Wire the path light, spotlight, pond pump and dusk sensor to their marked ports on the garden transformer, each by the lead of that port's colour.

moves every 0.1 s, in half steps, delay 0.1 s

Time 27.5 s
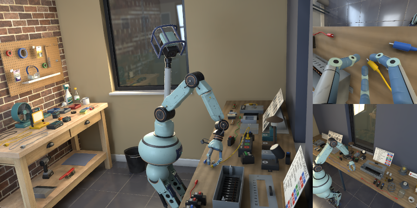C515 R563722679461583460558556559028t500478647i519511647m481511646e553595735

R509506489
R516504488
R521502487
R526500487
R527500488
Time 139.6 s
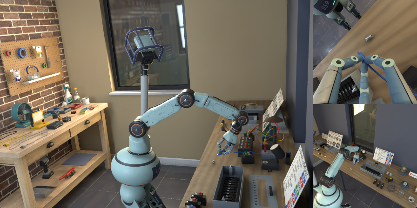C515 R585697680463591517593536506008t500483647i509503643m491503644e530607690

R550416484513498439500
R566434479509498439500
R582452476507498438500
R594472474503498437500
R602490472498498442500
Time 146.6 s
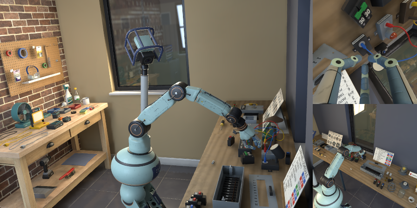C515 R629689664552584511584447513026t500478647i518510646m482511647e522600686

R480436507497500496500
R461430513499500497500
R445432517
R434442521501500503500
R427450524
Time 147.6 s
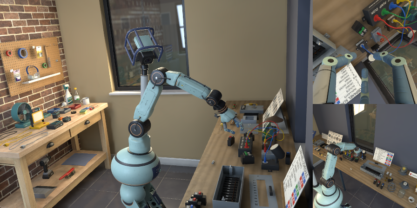C515 R603663673553584511583446513047t500469647i527516646m473516647e496576696

hold
hold
hold
hold
hold
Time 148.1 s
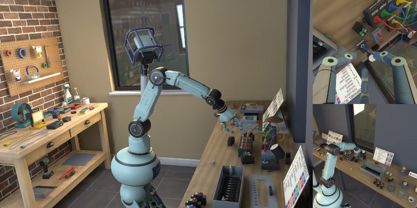C515 R603663673552584511584446512047t500469647i527516646m473516647e496576696

hold
hold
hold
hold
hold
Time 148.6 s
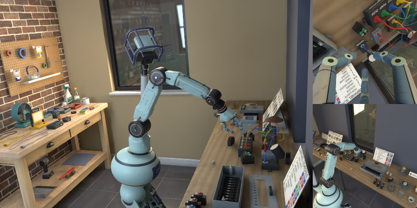C515 R603663673552584511584447512047t500469647i527516646m473516647e496576696

done
